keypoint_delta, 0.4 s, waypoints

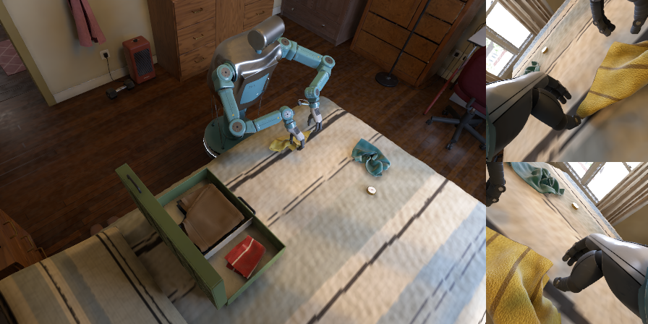R 412 1346 1190, 1 100 -1, 73 -1 -68, 40, tips 15 19 124, 21 74 125, 4 74 125. L 536 1350 1348, -2 100 4, -54 -4 84, 40, tips 15 -19 124, 21 -75 125, 4 -74 125. Base. Camera 1409, 6 79 61, 100 -7 0

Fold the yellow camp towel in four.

R507533505506500497499500503t500500500i500500500 L500532500498499504503499497t500501499i500499500m500500500 B500500500
